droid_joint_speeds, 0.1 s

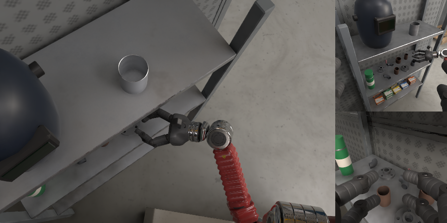R joints -9 -11 60 128 -119 71 -145, 364 -474 228, 95 -2 -31, -2 -100 0, 31, tips 19 -24 147, 18 23 147, -18 23 147, -18 -23 146. L joints 71 45 -25 111 -68 76 -101, 448 112 657, 19 -91 -37, -98 -21 0, 126, tips 18 74 147, 18 -74 147, -18 -74 147, -18 74 147. Torso joints 629. Camera 345 -240 1197, -5 -29 -96, -98 -16 10

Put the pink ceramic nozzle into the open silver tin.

[0.21, 0.11, -0.54, -0.45, -0.80, -0.76, 0.37, 0.76, 0.000, 0.000, 0.000, 0.000, 0.000, 0.000, 0.000, 0.000, 0.000, 0.000, 0.000, 0.000, 0.00, 0.00, 0.00, 0.00, 0.00, 0.00, 0.00, 0.00, 0.000, 0.000, 0.000, 0.000, 0.000, 0.000, 0.000, 0.000, 0.000, 0.000, 0.000, 0.000, -0.002]
